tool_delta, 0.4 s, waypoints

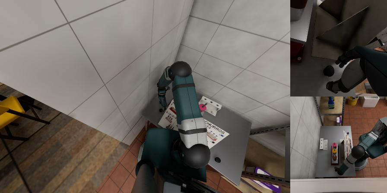R 159 857 394, -11 99 4, 26 7 -96, 54, tips 15 12 124, 24 81 126, 6 81 125. Base. Camera 931, 0 86 51, 100 0 0

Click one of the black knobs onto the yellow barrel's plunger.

R498522515492499501501t500500500i500500500m500500500 B500500500
